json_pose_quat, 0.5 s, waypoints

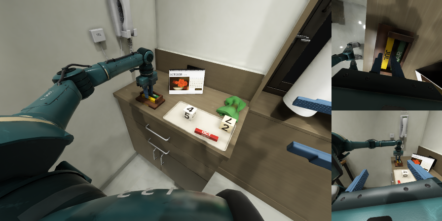R 358 -120 279, 16 98 -7, 97 -14 18, 110. L 570 379 52, -1 1 -100, 99 -16 -1, 25. Base. Head 27 43. Camera 104 37 455, 66 33 -68, 45 -89 0
{"right": {"position": [0.358, -0.120, 0.279], "rotation": [0.394, -0.511, -0.523, -0.557], "gripper": 0.110}, "left": {"position": [0.570, 0.379, 0.052], "rotation": [0.004, -0.763, -0.647, 0.000], "gripper": 0.025}, "base": [0.000, 0.000, 0.000], "head": [0.467, 0.744]}

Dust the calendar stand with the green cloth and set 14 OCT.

{"right": {"position": [0.357, -0.120, 0.279]}, "left": {"position": [0.553, 0.310, 0.096], "rotation": [0.004, -0.850, -0.527, 0.005], "gripper": 0.079}, "head": [0.466, 0.742]}
